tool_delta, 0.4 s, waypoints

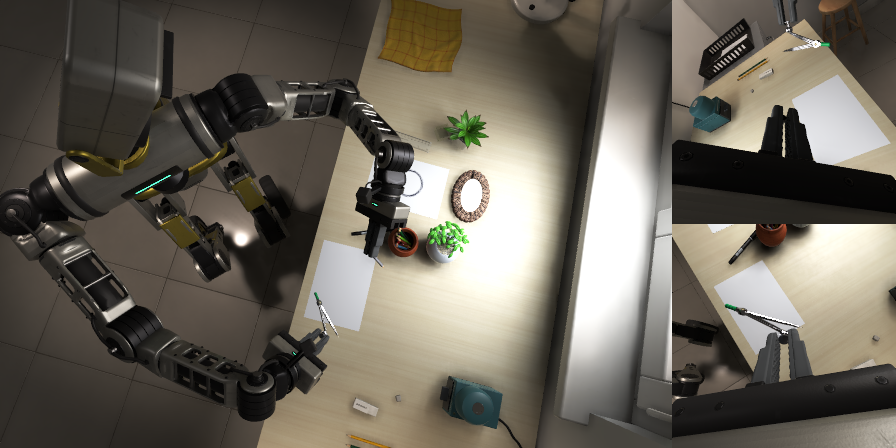R -38 860 -77, 46 81 37, 79 -18 -59, 12. L 73 855 108, -21 48 -85, -61 62 49, 5. Camera 1803, 0 98 19, 100 0 0

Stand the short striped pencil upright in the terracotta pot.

R500500500500500500489 L466491481505495466495
